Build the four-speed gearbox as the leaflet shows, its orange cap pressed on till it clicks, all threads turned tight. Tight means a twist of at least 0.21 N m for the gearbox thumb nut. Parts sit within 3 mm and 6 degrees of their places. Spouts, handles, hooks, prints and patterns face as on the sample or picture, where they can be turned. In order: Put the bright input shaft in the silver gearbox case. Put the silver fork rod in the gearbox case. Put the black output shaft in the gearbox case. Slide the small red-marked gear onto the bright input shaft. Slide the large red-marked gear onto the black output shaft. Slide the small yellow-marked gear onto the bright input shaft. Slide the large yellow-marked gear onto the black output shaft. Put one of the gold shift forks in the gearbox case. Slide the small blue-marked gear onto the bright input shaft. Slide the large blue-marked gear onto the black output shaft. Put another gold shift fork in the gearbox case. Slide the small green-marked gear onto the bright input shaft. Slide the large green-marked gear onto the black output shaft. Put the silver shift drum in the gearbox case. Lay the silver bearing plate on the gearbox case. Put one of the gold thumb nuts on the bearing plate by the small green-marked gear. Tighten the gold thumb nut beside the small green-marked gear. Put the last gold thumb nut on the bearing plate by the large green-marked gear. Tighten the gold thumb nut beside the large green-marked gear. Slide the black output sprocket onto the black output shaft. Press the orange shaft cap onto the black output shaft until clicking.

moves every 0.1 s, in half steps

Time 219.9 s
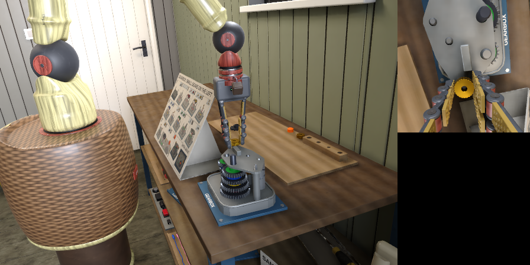C521 R518587456499600500401499488027e451437467

R498496500500586500500
R498496500500602500500
R498496500500604500500
R498496500500604500500
R498496500500596500510
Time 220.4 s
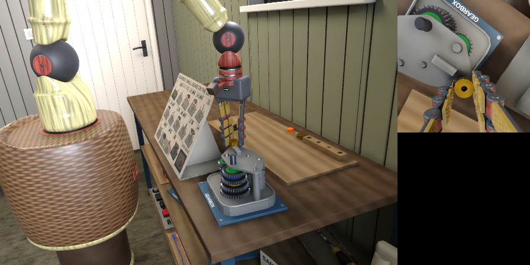C521 R518587456499600500428499569027e451437467

R498496500500562500509
R498496500500524500500
hold
hold
hold
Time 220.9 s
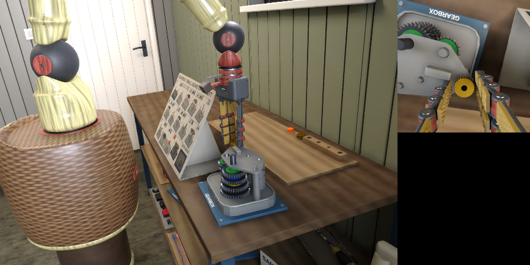C521 R517587456499600500450500586036e451437467

hold
R498498500
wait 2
R498498500
R498498502502492500500
R498498502502454500500
R498498500500412498500
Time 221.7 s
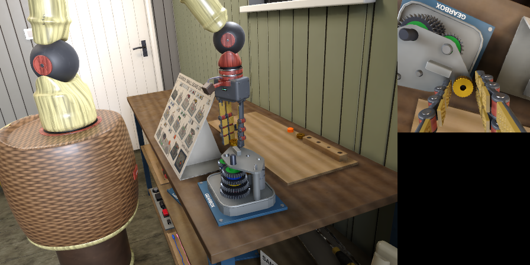C521 R518587457499600501431499572036e451437467

R498498498500392498500
R498496500500390500500
R498496500500390500500
R498496500500396500488
R498498498500434500500
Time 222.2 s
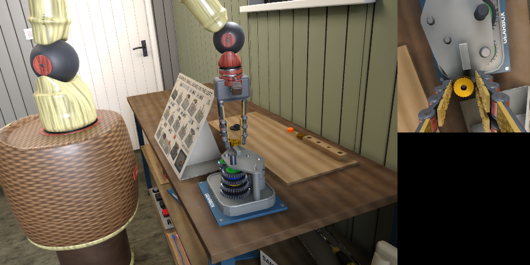C521 R518587457499600500401499483036e451437467

R498496498500476500500
hold
R498496500
hold
hold
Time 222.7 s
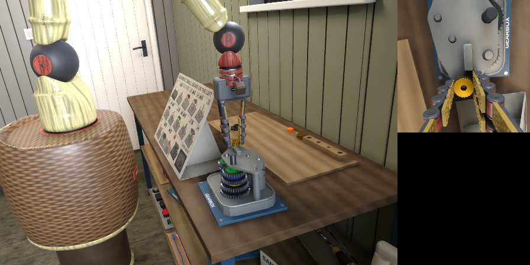C521 R517587456499600500402499479027e451437467

R498498500502500498495
hold
R498498500500500500500
hold
hold
